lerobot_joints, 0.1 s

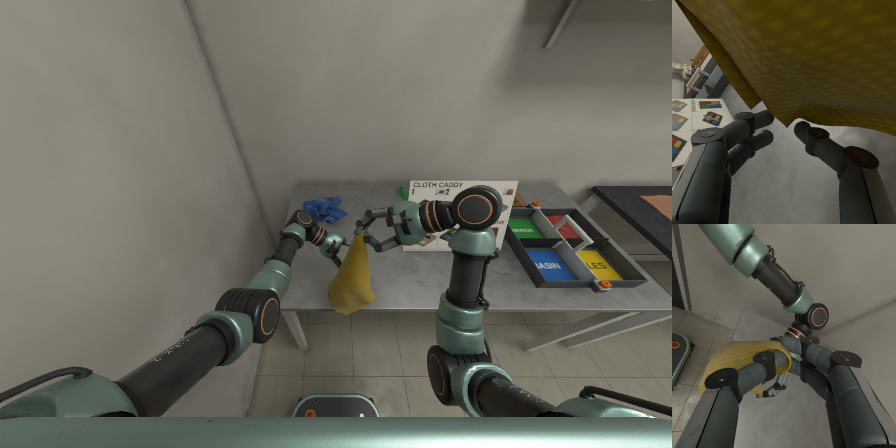R joints 18 -1 128 52 -112 11, 461 -63 1201, 25 74 -62, 82 17 54, 0, tips 0 -4 143, 12 5 145, -12 4 144. L joints 37 -12 42 48 -92 -59, 529 -79 966, -25 -82 -51, -54 56 -62, 20, tips 0 19 146, 12 -18 146, -12 -18 147. Torso joints 851. Base. Head 0 49. Camera 133 -1 1610, 66 0 -75, 0 -100 0
{"right_j1.pos": 17.7, "right_j2.pos": -0.6, "right_j3.pos": 128.0, "right_j4.pos": 52.5, "right_j5.pos": -112.0, "right_j6.pos": 10.8, "right_grip.pos": 0, "right_thumb_x.pos": 0.0, "right_thumb_y.pos": -4.0, "right_thumb_z.pos": 142.7, "right_index_x.pos": 11.5, "right_index_y.pos": 4.9, "right_index_z.pos": 144.5, "right_middle_x.pos": -11.5, "right_middle_y.pos": 4.4, "right_middle_z.pos": 144.5, "left_j1.pos": 37.4, "left_j2.pos": -12.5, "left_j3.pos": 42.3, "left_j4.pos": 48.2, "left_j5.pos": -91.5, "left_j6.pos": -59.0, "left_grip.pos": 16, "left_thumb_x.pos": 0.0, "left_thumb_y.pos": 18.8, "left_thumb_z.pos": 145.5, "left_index_x.pos": 11.5, "left_index_y.pos": -17.8, "left_index_z.pos": 146.5, "left_middle_x.pos": -11.5, "left_middle_y.pos": -18.1, "left_middle_z.pos": 146.8, "t1.pos": 851.2, "forward.pos": 0.0, "left.pos": 0.0, "turn_left.pos": 0.0, "pan.pos": 0.0, "tilt.pos": 48.6}

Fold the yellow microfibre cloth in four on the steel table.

{"right_j1.pos": 17.7, "right_j2.pos": -0.6, "right_j3.pos": 128.0, "right_j4.pos": 52.5, "right_j5.pos": -112.0, "right_j6.pos": 10.8, "right_grip.pos": 0, "right_thumb_x.pos": 0.0, "right_thumb_y.pos": 10.1, "right_thumb_z.pos": 134.6, "right_index_x.pos": 11.5, "right_index_y.pos": -6.2, "right_index_z.pos": 139.2, "right_middle_x.pos": -11.5, "right_middle_y.pos": -6.4, "right_middle_z.pos": 139.4, "left_j1.pos": 37.2, "left_j2.pos": -12.5, "left_j3.pos": 42.8, "left_j4.pos": 48.1, "left_j5.pos": -91.7, "left_j6.pos": -58.8, "left_grip.pos": 16, "left_thumb_x.pos": 0.0, "left_thumb_y.pos": 19.0, "left_thumb_z.pos": 145.8, "left_index_x.pos": 11.5, "left_index_y.pos": -18.0, "left_index_z.pos": 147.0, "left_middle_x.pos": -11.5, "left_middle_y.pos": -18.4, "left_middle_z.pos": 146.9, "t1.pos": 851.2, "forward.pos": 0.0, "left.pos": 0.1, "turn_left.pos": 0.0, "pan.pos": 0.0, "tilt.pos": 48.6}
